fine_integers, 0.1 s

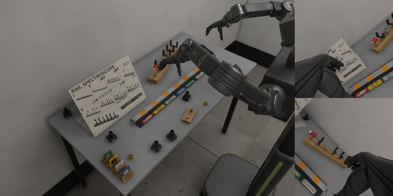R 514 -243 322, 0 0 -100, 100 0 0, 81, tips 13 -10 103, 18 89 104, 3 90 105, -11 90 102, -24 88 86. L 527 215 344, 0 0 -100, -100 0 0, 81, tips 13 10 103, 18 -89 104, 3 -90 105, -11 -90 102, -24 -88 86. Base. Camera 42 1054 1113, 43 -56 -71, -80 -60 -1
51361,-24331,32218,-22203,-22214,30,8060,1252,-1035,10329,1775,8899,10427,330,8962,10528,-1055,8990,10218,-2368,8784,8576,52725,21519,34412,22208,-22193,-21,8060,1265,1033,10331,1775,-8903,10426,335,-8952,10525,-1056,-9012,10209,-2367,-8787,8575,0,0,0

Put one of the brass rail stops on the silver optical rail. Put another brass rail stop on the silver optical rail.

51346,-24355,32219,-22195,-22206,3,8060,1252,-1034,10329,1776,8898,10428,330,8961,10529,-1056,8989,10218,-2368,8783,8577,52710,21495,34425,22223,-22207,-36,8060,1265,1033,10331,1776,-8903,10426,335,-8952,10525,-1056,-9012,10209,-2367,-8787,8575,1379,3358,-341
